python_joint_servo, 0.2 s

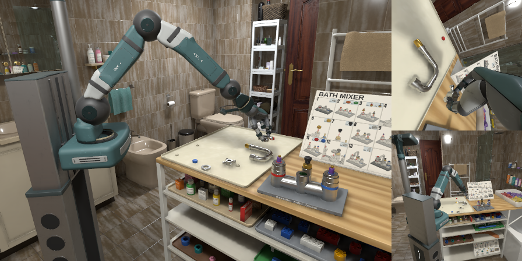R joints -3 33 102 0 -40, 690 23 1004, 25 -37 -89, 83 56 0, 12, tips 15 28 124, 15 65 125, 7 45 63. Torso joints 671. Base. Camera 358 -923 1359, 6 95 -31, 100 -8 -4
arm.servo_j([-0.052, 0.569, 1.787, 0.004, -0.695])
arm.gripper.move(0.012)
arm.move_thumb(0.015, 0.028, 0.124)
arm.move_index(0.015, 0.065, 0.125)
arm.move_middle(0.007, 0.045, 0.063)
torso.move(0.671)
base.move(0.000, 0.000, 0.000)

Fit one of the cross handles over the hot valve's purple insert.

arm.servo_j([0.038, 0.538, 1.794, 0.029, -0.700])
arm.gripper.move(0.000)
arm.move_thumb(0.016, 0.037, 0.122)
arm.move_index(0.016, 0.058, 0.123)
